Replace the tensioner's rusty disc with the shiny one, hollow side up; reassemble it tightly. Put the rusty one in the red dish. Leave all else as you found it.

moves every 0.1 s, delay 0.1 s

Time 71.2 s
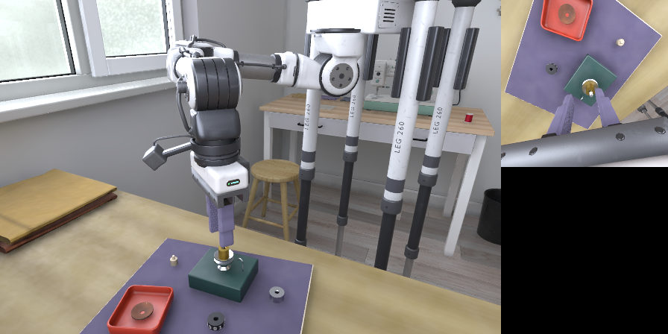C522 R488573354500600500455500590040e467513444

R497517459
R498527462
R498532472500500500500
R499531484e507514483
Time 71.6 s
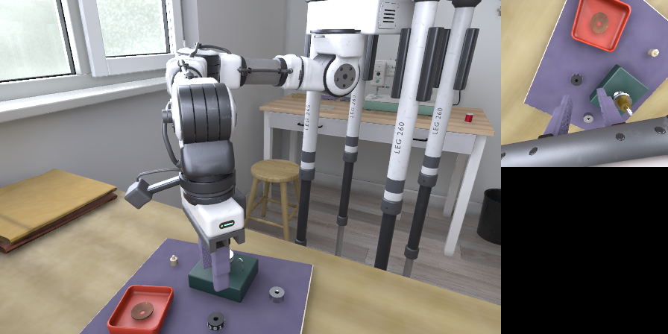C522 R487580338500600500455500589040e472516430

R500525493
R500516498
R500508499
hold
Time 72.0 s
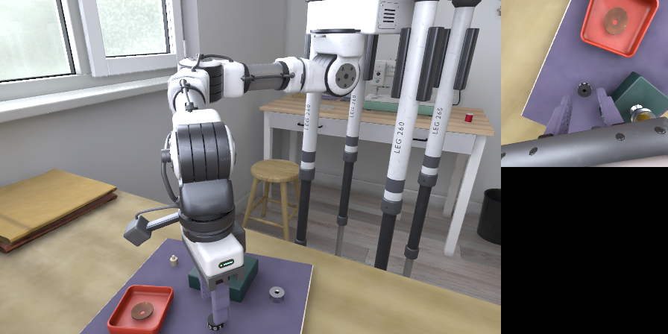C522 R487589335500600500455500589040e474521425

R500500500
hold
hold
R500503500
R500506500
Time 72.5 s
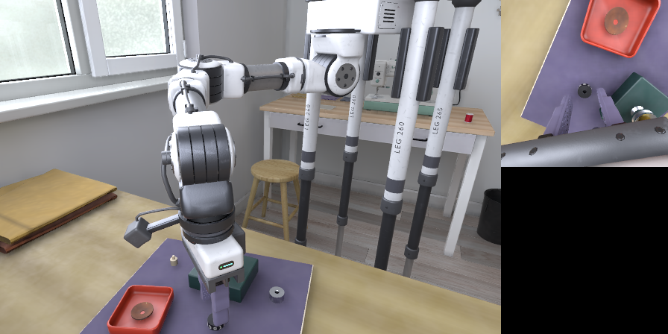C522 R487589335500600500455500589040e474522425

R500511500
R500513500
R500512500
R500509500
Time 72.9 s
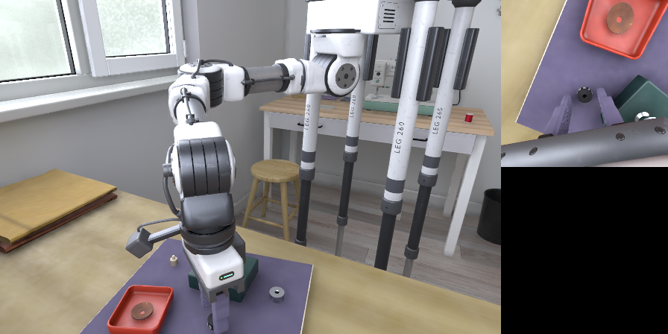C522 R487594335500600500455500589040e474524425

hold
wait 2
R500500500500500500480
hold
hold
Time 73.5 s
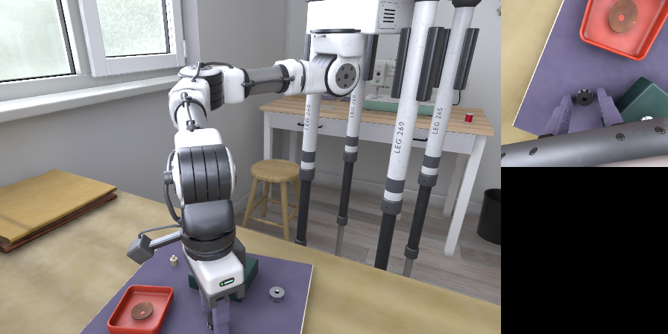C522 R487595335500600500455500589040e474525425

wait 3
R500500500500500500496
hold
hold
R500497500
R500493500
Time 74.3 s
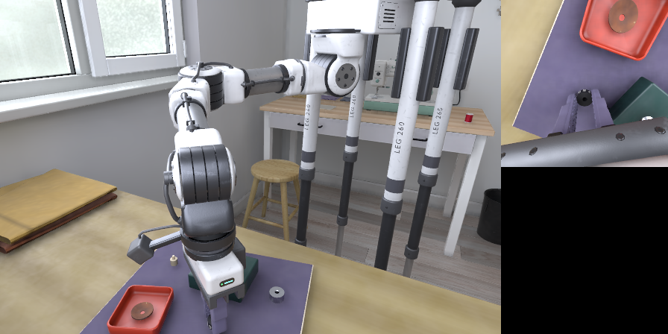C522 R487596335500600500455500589023e474525425

R500484501
R500475503
R500463509e496478509
R501457517e493472518
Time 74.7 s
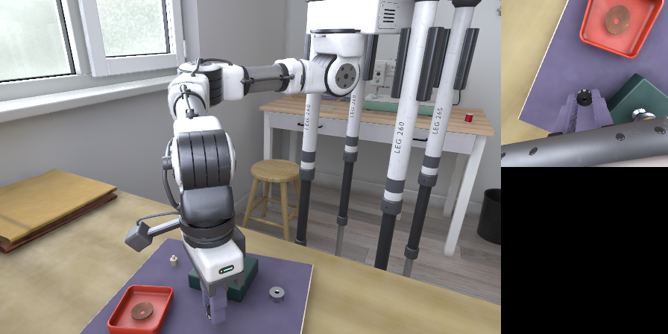C522 R487590336500600500455500590023e474523426

R502457529
R503465538
R503480541
R502492538
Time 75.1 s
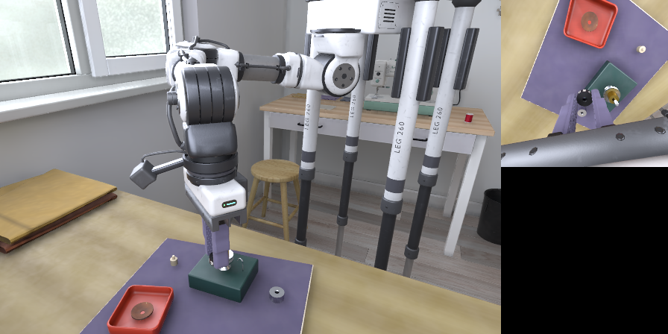C522 R488573346500600500455500590023e470513436

R501502527
R501505515e497499513
R501505506
hold
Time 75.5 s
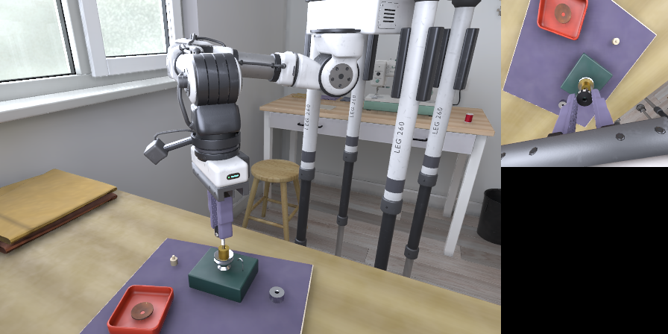C522 R488572358500600500455500590023e467512447

hold
hold
R500503499
R500505499
R499507500
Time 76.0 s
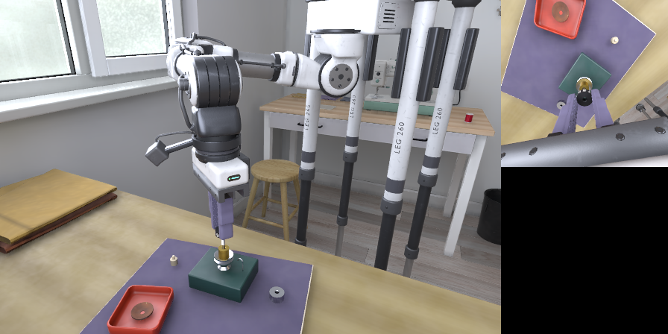C522 R489573358500600500455500590023e467512447

R499506500
R500505500
R500505500
R500508500
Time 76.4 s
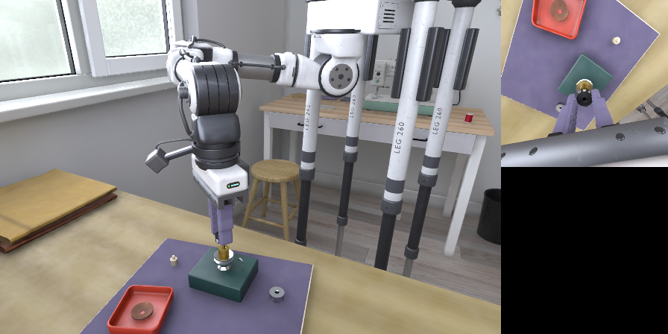C522 R488575358500600500455500590023e467513447

R500510500
R500509500
R500506500
R500503500
